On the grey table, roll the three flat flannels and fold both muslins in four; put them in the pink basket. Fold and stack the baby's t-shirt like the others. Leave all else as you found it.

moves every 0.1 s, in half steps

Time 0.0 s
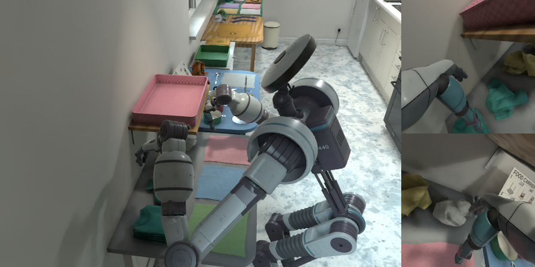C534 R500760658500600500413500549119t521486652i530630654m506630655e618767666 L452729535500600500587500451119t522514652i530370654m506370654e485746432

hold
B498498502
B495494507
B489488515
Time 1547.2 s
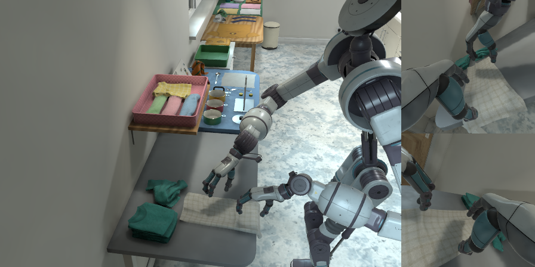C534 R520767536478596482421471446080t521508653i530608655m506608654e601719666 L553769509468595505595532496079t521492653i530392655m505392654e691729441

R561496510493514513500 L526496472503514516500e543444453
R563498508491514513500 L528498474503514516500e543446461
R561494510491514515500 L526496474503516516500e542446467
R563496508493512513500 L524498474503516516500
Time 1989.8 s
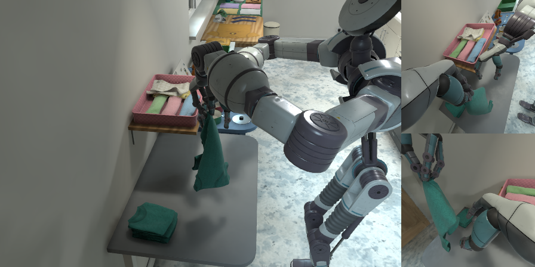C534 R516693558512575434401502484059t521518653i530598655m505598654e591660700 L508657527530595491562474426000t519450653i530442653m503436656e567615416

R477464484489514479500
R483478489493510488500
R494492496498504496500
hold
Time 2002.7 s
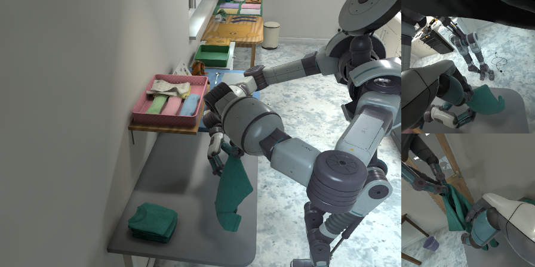C534 R532720516561558446434500425036t521530653i530586654m505586654e572689665 L533688501482598498412483456000t519449653i530442653m503436656e579635404

R521504485e500502496
R521502485e498502496
R519504485e498502494
R519504485e498502494
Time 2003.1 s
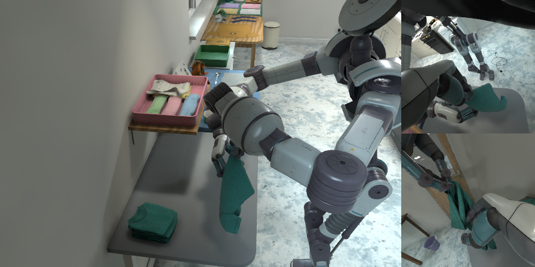C534 R536721513561558446434500425036t521530653i530586654m505586654e572689664 L533688501482598498412483456000t519449653i530442653m503436656e579635404

R517502483e496500494
R519504485e496500494
R513504489e498502496
Re500500498
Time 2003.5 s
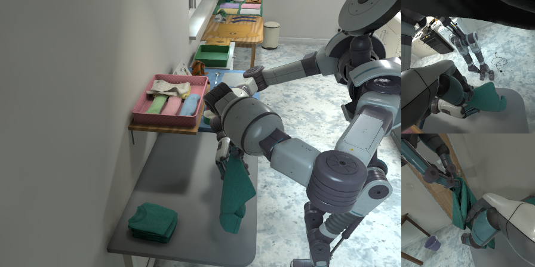C534 R540722510561558446434500425036t521530653i530586654m505586654e571689663 L533688501482598498412483456000t519449653i530442653m503436656e579635404

hold
hold
hold
R500500500
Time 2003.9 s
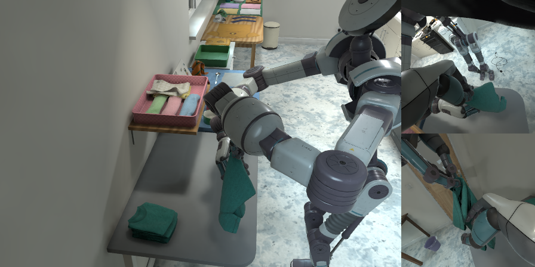C534 R540722510561558446434500425036t521530653i530586654m505586654e571689663 L533688501482598498412483456000t519449653i530442653m503436656e579635404

hold
hold
hold
hold
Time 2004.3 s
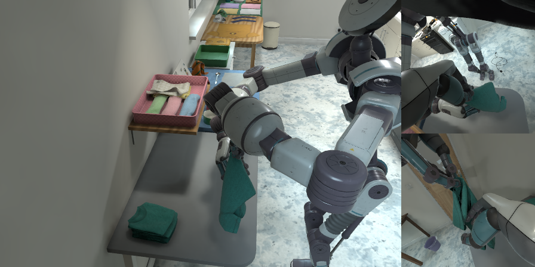C534 R540722510561558446434500425036t521530653i530586654m505586654e571689663 L533688501482598498412483456000t519449653i530442653m503436656e579635404

hold
hold
hold
hold
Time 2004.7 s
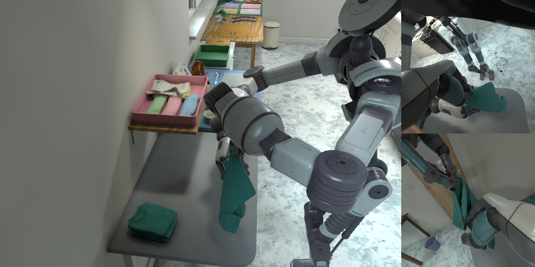C534 R540722510561558446434500425036t521530653i530586654m505586654e571689663 L533688501482598498412483456000t519449653i530442653m503436656e579635404

hold
hold
hold
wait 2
R489502515500502500500t500498500i500502500m500502500 L502500496500502500500
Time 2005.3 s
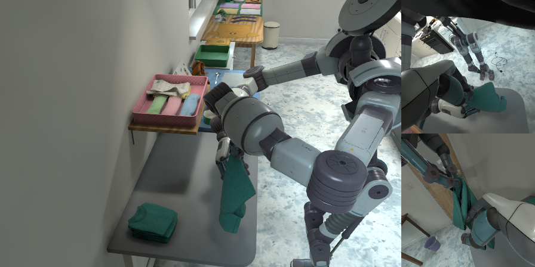C534 R540722510561558446434500425036t521530653i530586654m505586654e571689663 L533688501482598498412483456000t519449653i530442653m503436656e579635404

R480506529500506500500 L504500494
R473508538500508500500 L506500494500502500500
R475506538500508500500 L506500496500502500500
R473506538500508500500e514496525 L506500494500504500500
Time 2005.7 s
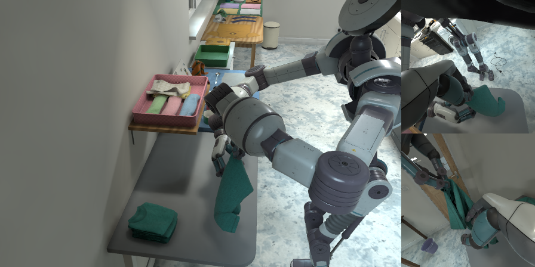C534 R535723516559558443430500428040t521528653i530588654m505588654e574690667 L534688500482598498411483458000t519449653i530442653m503436656e580635403

R474508536500508500500e514496525 L505500492
R474512534500508500500e515498521 L505500492500502500500e508492495
R476516530500510500500t500498500i500502500m500502500e517504519 L505498492500502500500
R480524523498508498500t500494500i500506500m500506500e517510513 L507498491500504500500
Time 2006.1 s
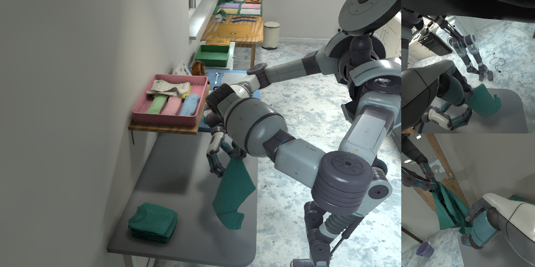C534 R529725523555558440426500433040t521527653i530588654m505589654e577689672 L535688498481598499410482459000t519449653i530442653m503436656e582634402

R483534519498508498500t500493500i500507500m500507500e517520507 L509502491
R483540515498508498500e518524503 L507500491500504500500
R485544511498508498500e518528499 L508498493500504500500
R489548509496506498500e518530497 L508500493500504500500
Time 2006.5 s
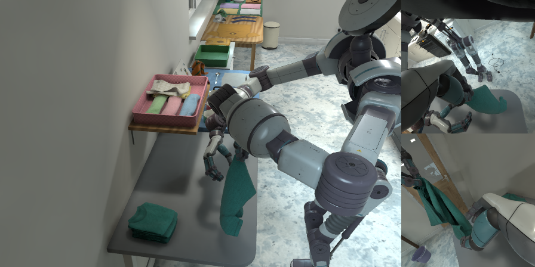C534 R526733526552556436423500437054t521521653i530595654m505595654e581694672 L537688497481598499409483462000t519449653i530442653m503436656e583634401

R489548509496508498500e518530495 L508500493500504500500
R487546509498508498500 L507500491
R487542509498508498500 L510500493500502500500
R492528505
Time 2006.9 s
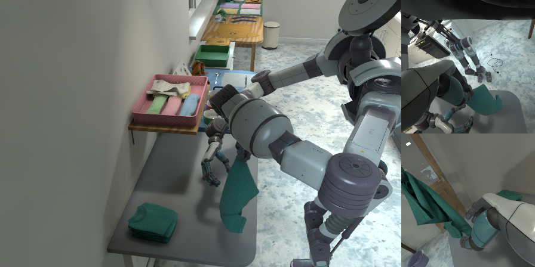C534 R523742528550554432420500441054t521521653i530595654m505596654e584700671 L538688495481598500408483464000t519449653i530442653m503436656e585635400

R498512502 L502500498
hold
hold
hold
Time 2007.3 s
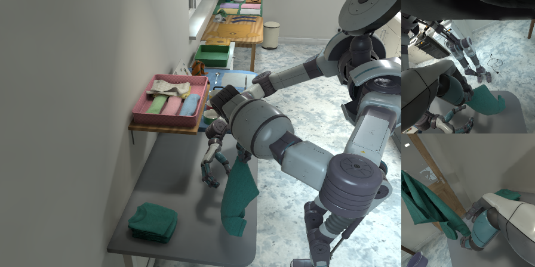C534 R523743528550553431419500441054t521521653i530595654m505596654e585701671 L539688495481598500408483464000t519449653i530442653m503436656e585635400

L500500500500502500500
hold
hold
hold
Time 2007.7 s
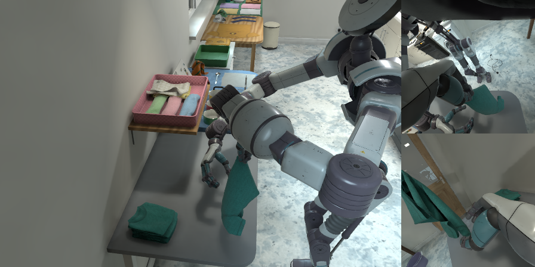C534 R523743528549553431419500441054t521521653i530595654m505596654e585701671 L539688495481598500408483465000t519449653i530442653m503436656e585635400

hold
hold
hold
hold
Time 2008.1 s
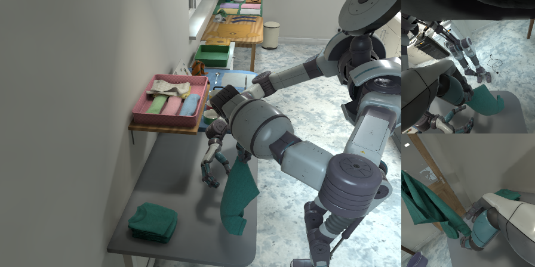C534 R523743528549553431419500441054t521521653i530595654m505596654e585701671 L539688495481598500408483465000t519449653i530442653m503436656e585635400

hold
hold
hold
hold
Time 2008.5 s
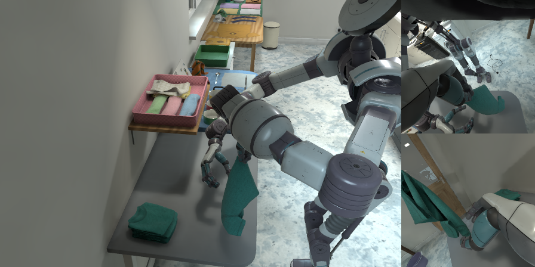C534 R523743528549553431419500441054t521521653i530595654m505596654e585701671 L539688495481598500408483465000t519449653i530442653m503436656e585635400

hold
hold
hold
hold
hold
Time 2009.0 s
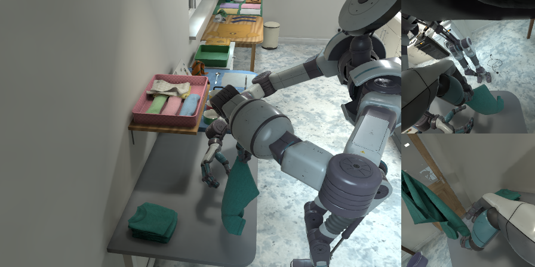C534 R523743528549553431419500441054t521521653i530595654m505596654e585701671 L539688495481598500408483465000t519449653i530442653m503436656e585635400

R508506497500506498500t500502500i500499500m500499500
R516510493498510498500t500505500i500496500m500495500
R522512493498512498500
R521510491498512500500t500504500i500496500m500496500
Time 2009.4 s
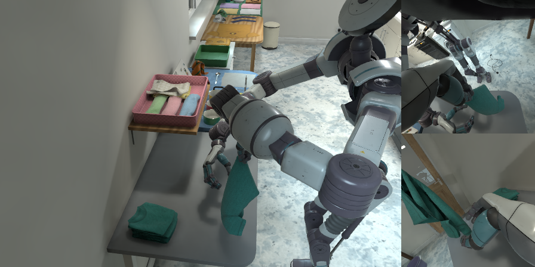C534 R525745527546552428416500446047t521525653i530592654m505592654e587701673 L539688495481598500408483465000t519449653i530442653m503436656e585635400

R522512493498514500500t501506500i500496500
R521512491498514500500t500499500i500499500
R522512493498514498500t500501500i500499500m500499500e495480514
R521510491498512498500t500499500
